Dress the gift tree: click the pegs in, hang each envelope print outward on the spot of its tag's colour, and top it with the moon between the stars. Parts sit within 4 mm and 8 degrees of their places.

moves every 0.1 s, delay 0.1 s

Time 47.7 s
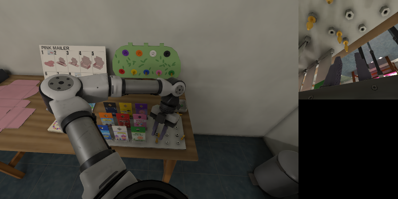C544 R508628326472587459583500444028e443556315

R500517500
R500514500
R500509500
hold
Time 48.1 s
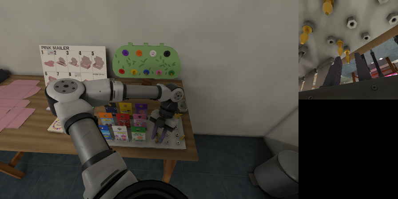C544 R508635325472587458583500444028e444560317

hold
R500500500500500500472
hold
hold
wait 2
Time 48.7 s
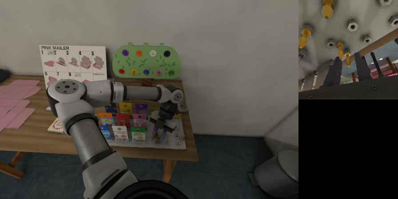C544 R508636326472587459583500444025e444560317

hold
hold
hold
R500491500
R500480501
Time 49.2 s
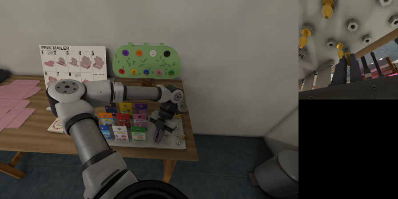C544 R508636326472587459583500444008e444560317

R498465503504499499500
R496456505508498497500
R492451510513496495500e482467471
R489452515516495494500
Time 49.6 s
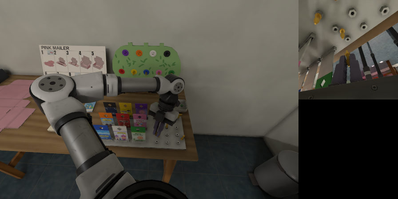C544 R507622327475590465584502446008e441553313

R484455522519495494500
R481459528519495494500
R477465533519494494500
R476470537519494494500
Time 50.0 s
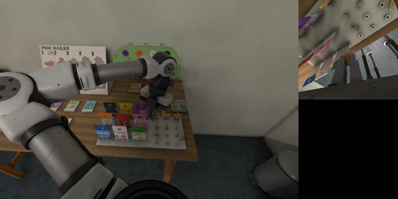C544 R501604337485598487588507453008e433543299

R474476540520495493500e480512475
R473480542519495494500e480523482
R471486543519495494500
R471489544519495494500
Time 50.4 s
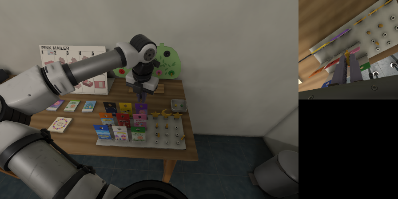C544 R490595353494599512592510462008e425547289

R471492545520495494500
R472495546520494493500
R472499546520494493500e490515485
R472502546520495494500e491516487
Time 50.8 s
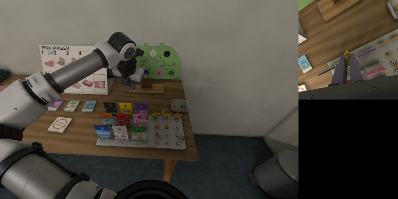C544 R479592371501593538595510472008e420554283

R473505546520495494500
R474508547520495494500
R474511547520494493500
R476513547520495493500
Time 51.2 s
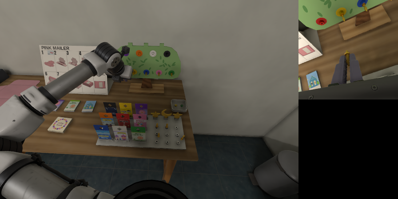C544 R468593389505579561598508481008e416563279

R477517546520495493500
R479520546519495494500
R483525544518495495500
R488529541515495495500e509548512
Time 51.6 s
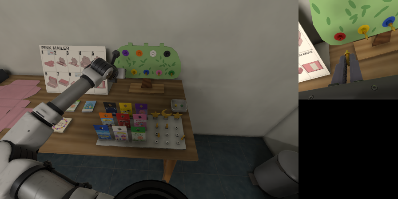C544 R459600407507560580599503489008e415578280

R494526533510497497500e510536514
R498519524505499498500
R501509512
hold
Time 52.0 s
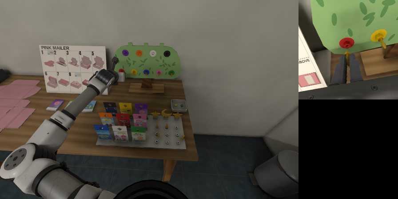C544 R456608419506549587600500493008e419591285

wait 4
R501500500
hold
hold
hold
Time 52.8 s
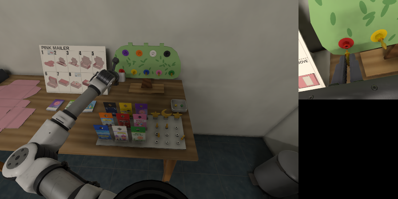C544 R457609420506550587600500493008e419591285

R501500502
R501501504
R502501505499499500500
R501501506
R500500506
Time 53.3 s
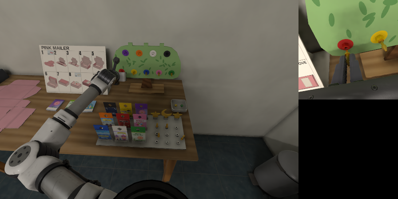C544 R458609421506550586600500493008e420591287

R500500506
R501500506
R501500506
R501500507
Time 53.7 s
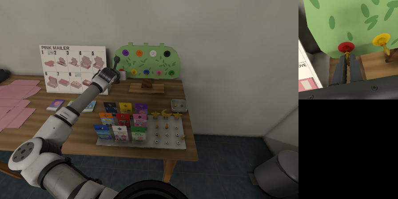C544 R457609423505550586600500494008e421591289

R501500508
R501500509
hold
R501500505
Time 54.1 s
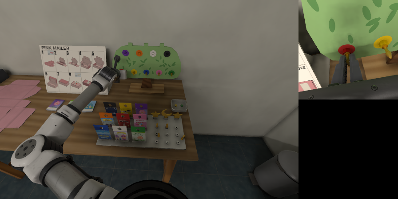C544 R457609425505551586600500494008e422590291

R501500500
hold
hold
R501500501
hold
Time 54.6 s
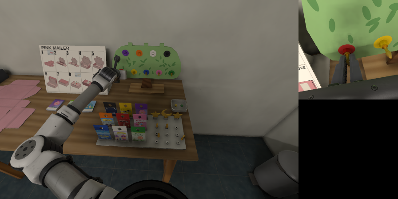C544 R457609425505550586600500494008e421590290

hold
R501500500
R501500499
hold
hold
hold
R501500499500501500520
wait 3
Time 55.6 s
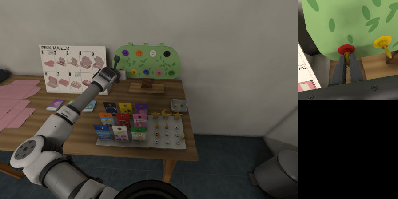C544 R458609425506550586600500493017e421590290

hold
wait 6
R499500500
hold
hold
